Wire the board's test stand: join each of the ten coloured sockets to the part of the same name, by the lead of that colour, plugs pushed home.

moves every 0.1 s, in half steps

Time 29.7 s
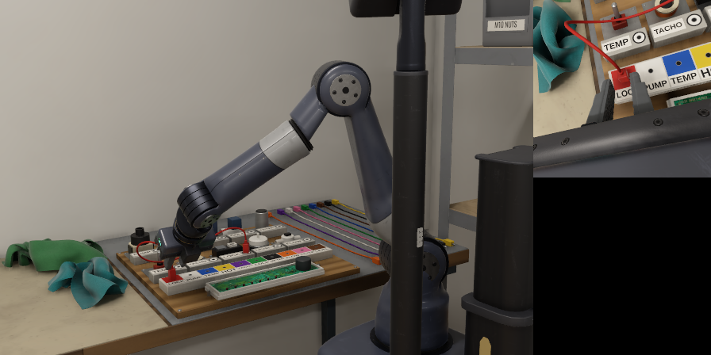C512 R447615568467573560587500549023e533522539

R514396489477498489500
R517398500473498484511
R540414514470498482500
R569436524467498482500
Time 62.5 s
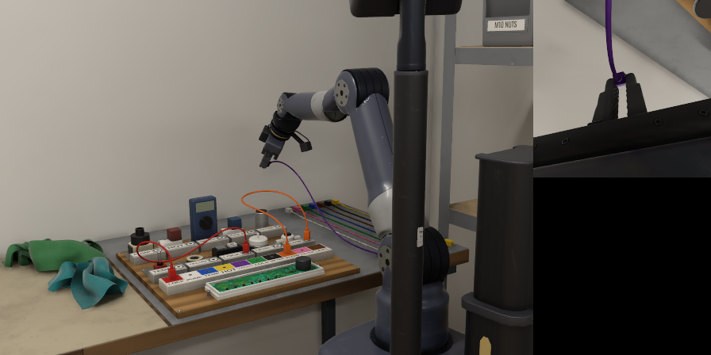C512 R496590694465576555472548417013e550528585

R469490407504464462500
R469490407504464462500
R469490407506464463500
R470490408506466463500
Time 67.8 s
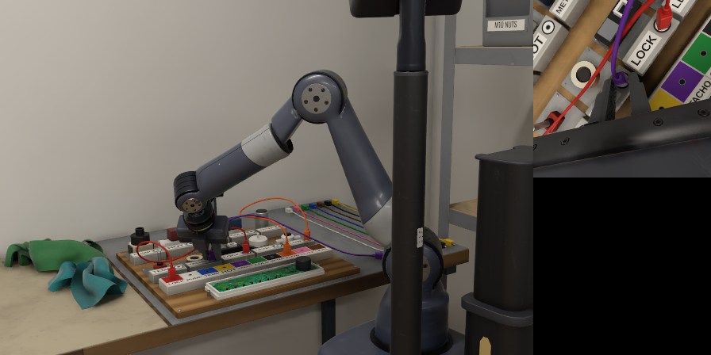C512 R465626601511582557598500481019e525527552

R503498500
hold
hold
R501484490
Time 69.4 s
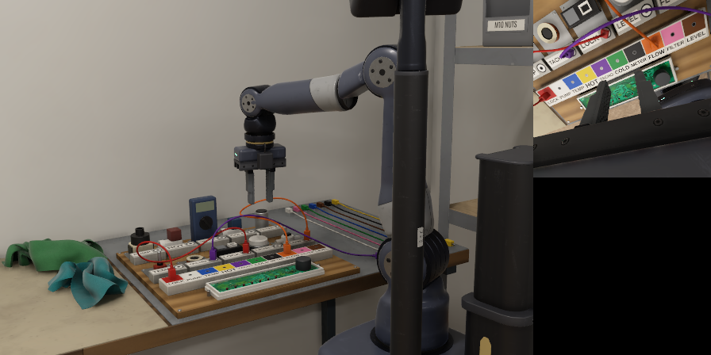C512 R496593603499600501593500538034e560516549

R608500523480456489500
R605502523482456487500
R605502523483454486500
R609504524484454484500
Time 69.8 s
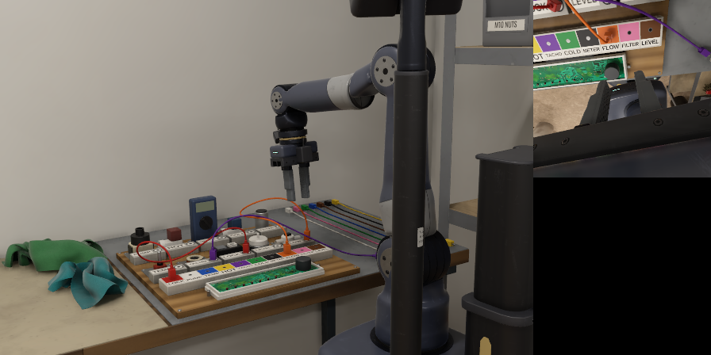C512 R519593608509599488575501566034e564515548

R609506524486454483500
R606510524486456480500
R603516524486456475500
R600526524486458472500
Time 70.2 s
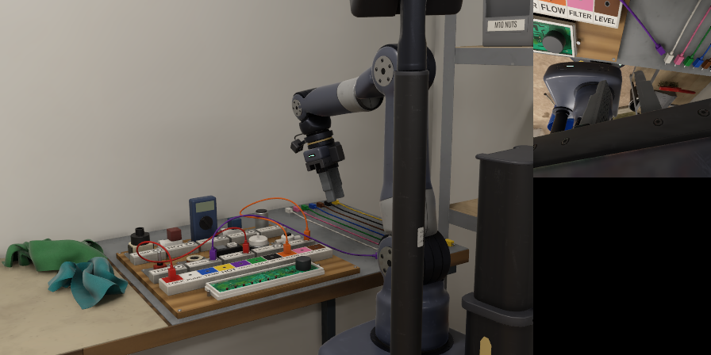C512 R539595612525595483554501584034e564516550

R596534523486462469500
R592544521487464465500
R582554520490464462500
R571570520490466459500
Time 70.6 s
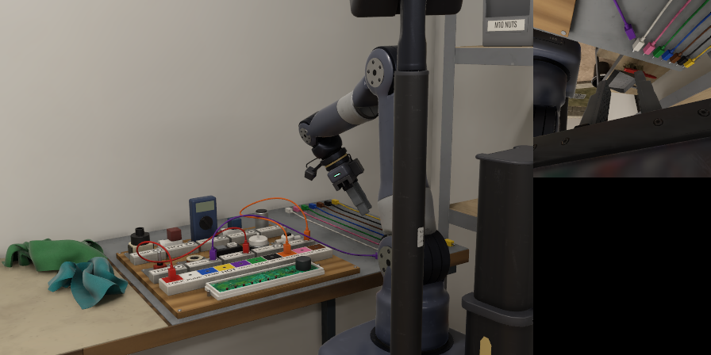C512 R560606616554583485526501596034e562517556

R557580517491470458500
R537580511496476465500
R521574507497482475500
R510556504500490486500
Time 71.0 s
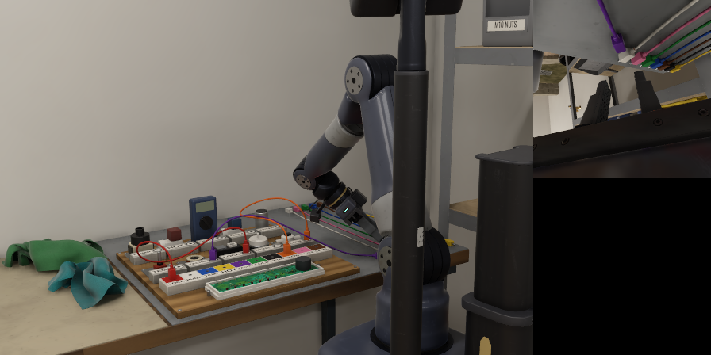C512 R567621618572569491512501599034e554521570

R504534501
R503514500
hold
R500500500
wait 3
R500500500
hold
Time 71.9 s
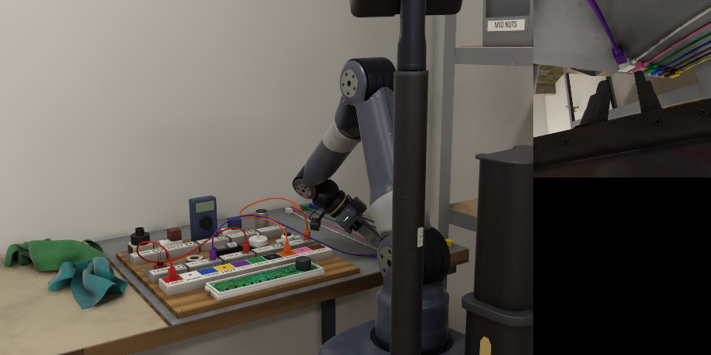C512 R567626618574567492511500599034e552522573

hold
R501514504499502496491
R501526510500502492500
R500530508
R500526503500500497500
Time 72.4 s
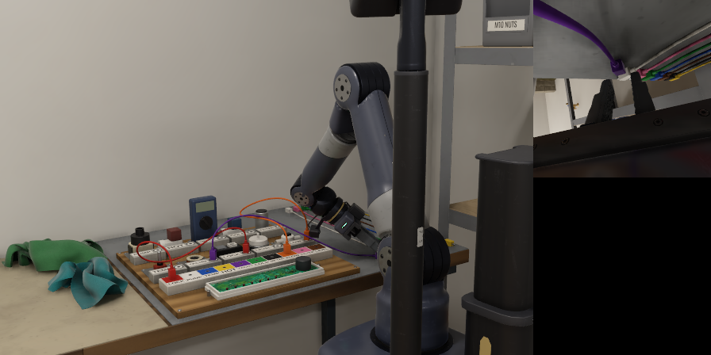C512 R567630620576564491512500599025e548525578

R501518499
R501514499
R501508499
R501504501
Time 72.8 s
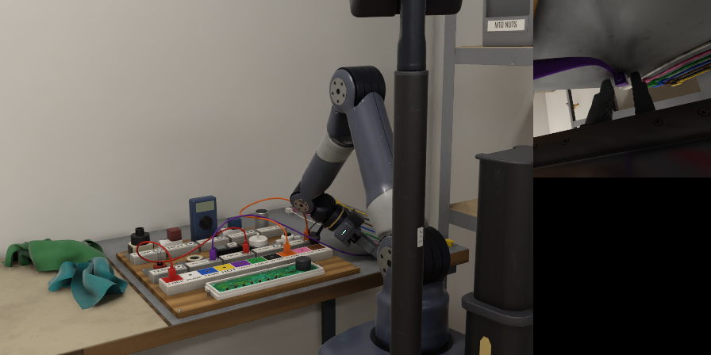C512 R567634620576564491512500599025e547527581

hold
R501500499
R501500499500500500475
hold
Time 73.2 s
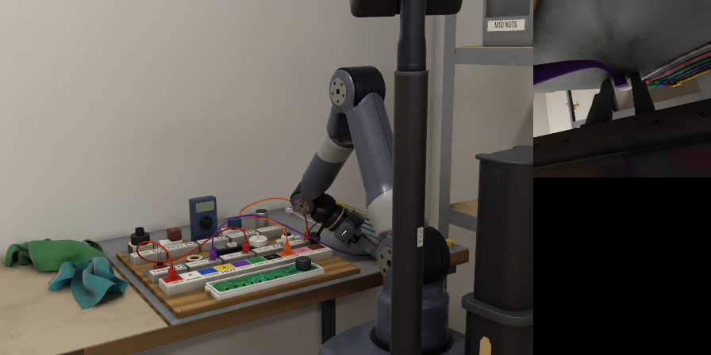C512 R567634620576564491512500599021e547527581

hold
hold
hold
hold
R501480499
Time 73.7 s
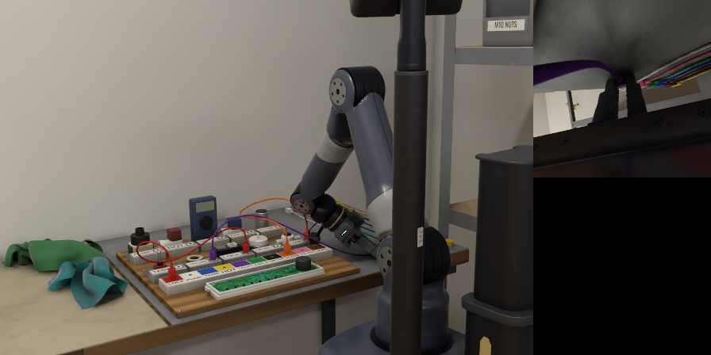C512 R567634620576564491512500599013e547527581

R501456499500500503500
R500428497504502510500
R497406497509506514500
R486398492513510521500
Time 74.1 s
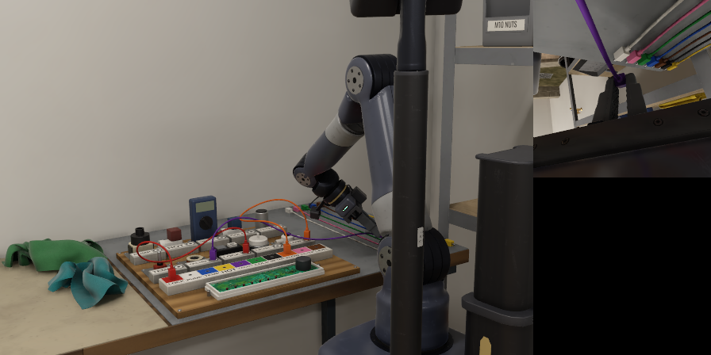C512 R567617620571570492515497599013e554521570

R470404487516514527500
R445418482517516531500
R424434475518516535500
R411448470520516537500
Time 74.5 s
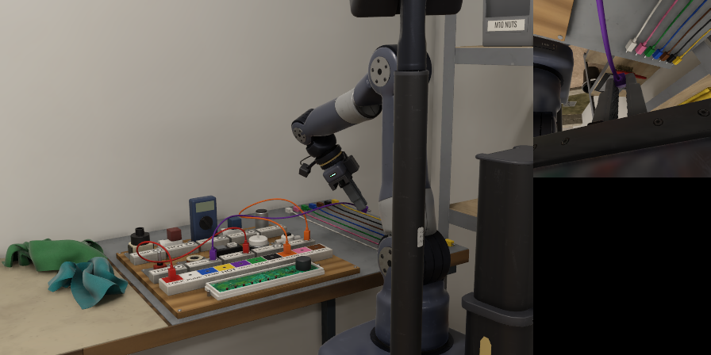C512 R553600615551586496528488595013e563516552

R407458469521518538500
R402466470524518541500
R402472470523518542500
R401474469523518542500
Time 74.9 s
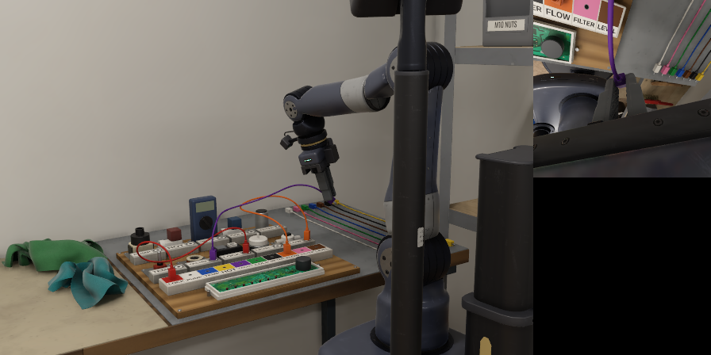C512 R535594609527596505542483589013e569515541

R400476470524520544500
R398478469524520544500
R398484469521518544500
R395492469521518544500
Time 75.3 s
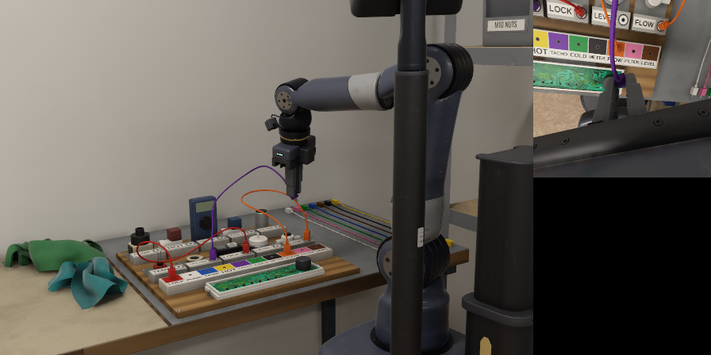C512 R510588602495597523561485578013e577516534

R397504470521518541500
R397522470523518540500
R405540473521516538500
R424560480518514533500
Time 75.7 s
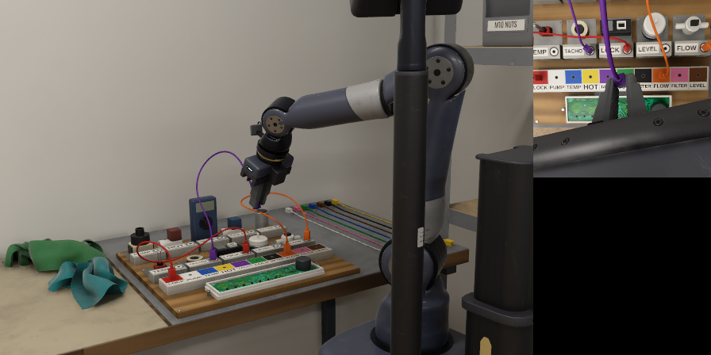C512 R489594595473587540574492567013e579516536

R443574486516514530500
R462580490514510525500
R476580493511508520500
R487574496507504513500
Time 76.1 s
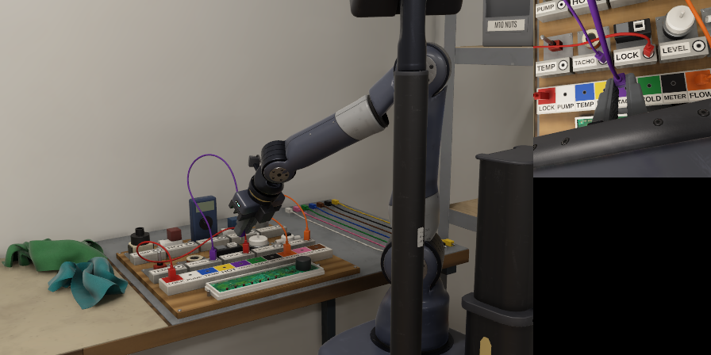C512 R482610593463578551579499561013e571515541

R496568499503502508500
R500550500
R501532499
R501516499
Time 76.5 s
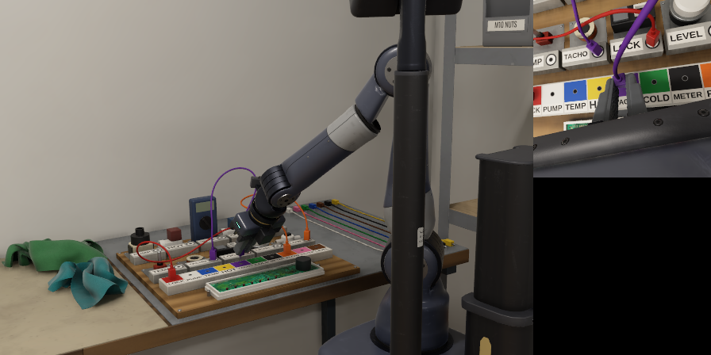C512 R482620593461577551580500560013e563515543

hold
hold
hold
hold
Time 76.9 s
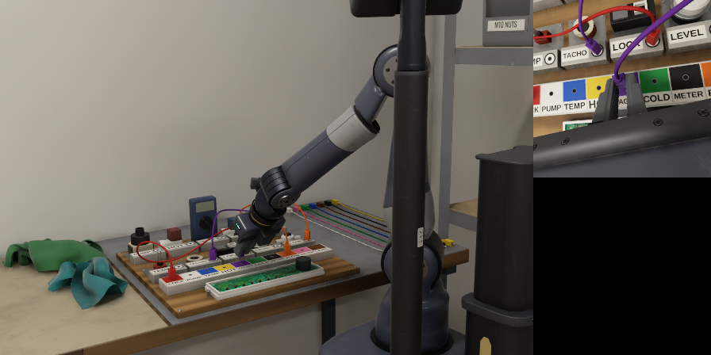C512 R481620593461577551580500560013e562515544

hold
R501498501
hold
hold
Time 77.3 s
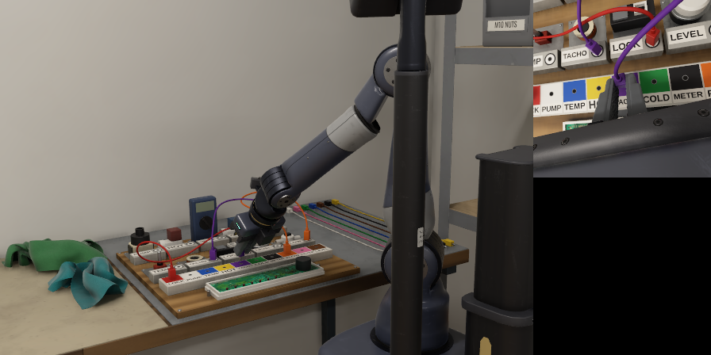C512 R481620593461577551580500560013e563515544

hold
hold
hold
hold
